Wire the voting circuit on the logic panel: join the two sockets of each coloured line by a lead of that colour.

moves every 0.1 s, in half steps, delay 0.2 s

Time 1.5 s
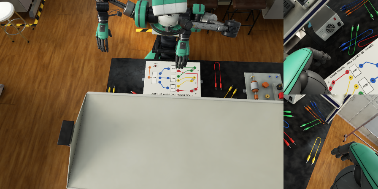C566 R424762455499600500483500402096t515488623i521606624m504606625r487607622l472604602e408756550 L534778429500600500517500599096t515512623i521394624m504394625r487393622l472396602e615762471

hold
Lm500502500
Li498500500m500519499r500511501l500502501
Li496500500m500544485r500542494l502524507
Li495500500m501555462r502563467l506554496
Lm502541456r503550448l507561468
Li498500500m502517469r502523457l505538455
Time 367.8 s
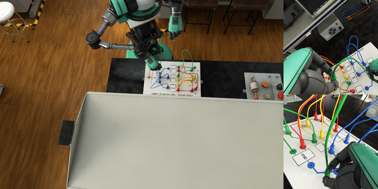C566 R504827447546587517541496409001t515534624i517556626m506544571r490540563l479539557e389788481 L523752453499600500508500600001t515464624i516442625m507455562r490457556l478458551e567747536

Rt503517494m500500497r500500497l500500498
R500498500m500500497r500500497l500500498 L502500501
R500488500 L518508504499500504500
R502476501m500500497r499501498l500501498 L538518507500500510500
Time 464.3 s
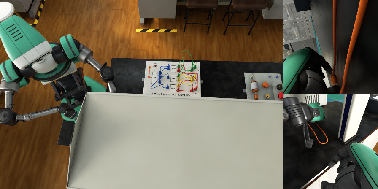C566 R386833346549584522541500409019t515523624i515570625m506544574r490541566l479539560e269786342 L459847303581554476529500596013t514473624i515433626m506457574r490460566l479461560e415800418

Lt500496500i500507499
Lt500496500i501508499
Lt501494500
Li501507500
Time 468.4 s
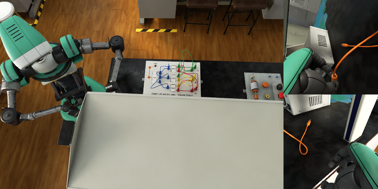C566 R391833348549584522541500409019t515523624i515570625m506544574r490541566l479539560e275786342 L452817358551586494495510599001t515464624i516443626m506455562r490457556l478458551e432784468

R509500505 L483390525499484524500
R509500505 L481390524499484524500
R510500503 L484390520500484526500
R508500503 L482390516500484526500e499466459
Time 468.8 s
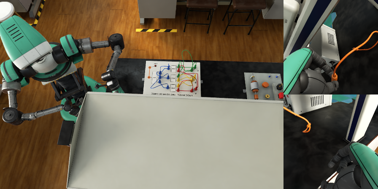C566 R394833349549584522541500409019t515523624i515570625m506544574r490541566l479539560e277787343 L448795365536593498482509598001t515464624i516443626m506454562r490457556l478458551e432780468

R508498503 L482392514499484524500t502485495i503515494e497460455
R506498502e506492502 L482392514499482524500t501491497i502510497e495458455
R505500504 L483396512499482524500t501492497i501508497
R506498502 L484406510498484522500t501491497i501509497
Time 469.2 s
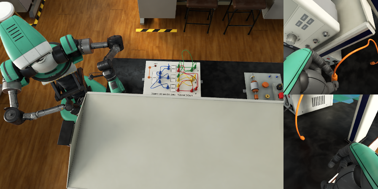C566 R396833350549584522541500409019t515523624i515570625m506544574r490541566l479539560e279787343 L444773369518598500469506595001t515464624i516443626m506454562r490457556l478458551e432773461

R505502504 L488458509499490517500m500501501
R504498501 L493508505500494510500t501491498i501508498l501500501
R503498502 L500536503501496506500
R503498502 L500534503i501508497r500501500
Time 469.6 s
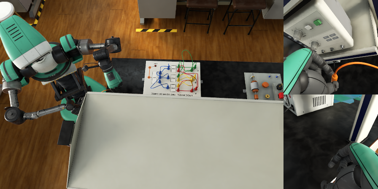C566 R397833350549584522541500409019t515523624i515570625m506544574r490541566l479539560e280786344 L440756371502600500458501591002t515465624i516442626m506455563r490457556l478458551e430766453

R503498502500498500500 L499518502
L497506500
L498500499
hold
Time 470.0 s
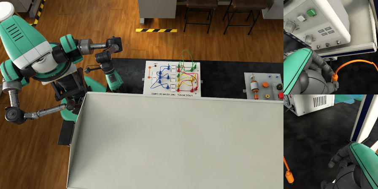C566 R397833350549584522542500409019t515523624i515570625m506544574r490541566l479539560e281786344 L440762372500600500457500590001t515465625i516442626m506455563r490457556l478458551e431769456

hold
hold
hold
hold
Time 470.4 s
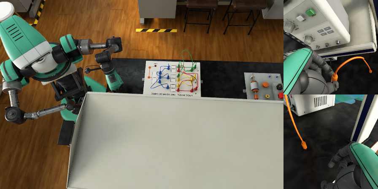C566 R398833350549584522542500409019t515523624i515570625m506544574r490541566l479539560e281786344 L440762371500600500457500590001t515465625i516442626m506455563r490457556l478458551e431769456

hold
hold
hold
hold
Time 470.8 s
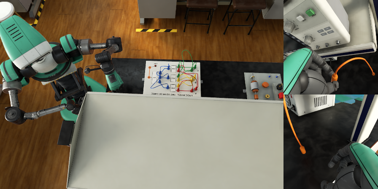C566 R398833350549584522542500409019t515523624i515570625m506544574r490541566l479539560e281786344 L440762371500600500457500590001t515465625i516442626m506455563r490457556l478458551e431769456

hold
hold
hold
hold
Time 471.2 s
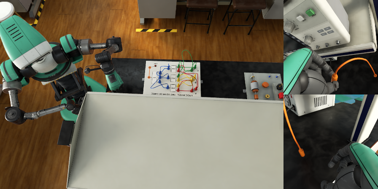C566 R398833350549584522542500409019t515523624i515570625m506544574r490541566l479539560e281786344 L440762371500600500457500590001t515465625i516442626m506455563r490457556l478458551e431769456

hold
hold
hold
hold
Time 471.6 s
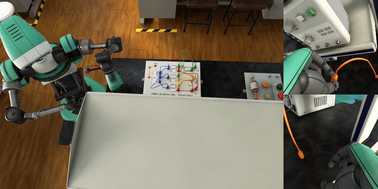C566 R398833350549584522542500409019t515523624i515570625m506544574r490541566l479539560e281786344 L440762371500600500457500590001t515465625i516442626m506455563r490457556l478458551e431769456

hold
hold
hold
hold
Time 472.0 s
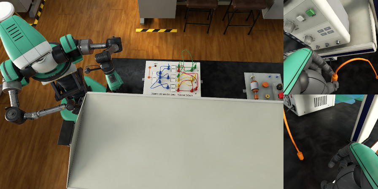C566 R398833350549584522542500409019t515523624i515570625m506544574r490541566l479539560e281786344 L440762371500600500457500590001t515465625i516442626m506455563r490457556l478458551e431769456

hold
hold
hold
hold
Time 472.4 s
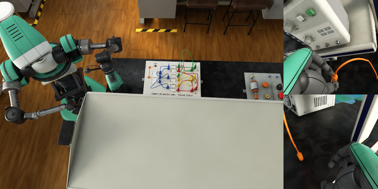C566 R398833350549584522542500409019t515523624i515570625m506544574r490541566l479539560e281786344 L440762371500600500457500590001t515465625i516442626m506455563r490457556l478458551e431769456

hold
hold
hold
R510504500498500499500
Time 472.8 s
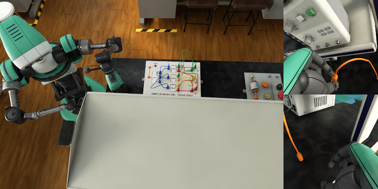C566 R398833350549584522542500409019t515523624i515570625m506544574r490541566l479539560e281786344 L440762371500600500457500590001t515465625i516442626m506455563r490457556l478458551e431769456

R524508501498500496500
R540512504497500495500
R553514504495500493500
R562516505495500491500e551516522
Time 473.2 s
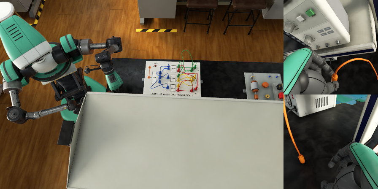C566 R401834350550584522542498409019t515523624i515570625m506544574r490541566l479539560e283787345 L439762371500600500457500590001t515465625i516442626m506455563r490457556l478458551e431769456

R565516505495500491500e553516526
R558512510496500492500e547514527
R549506513497500495500
R537500514
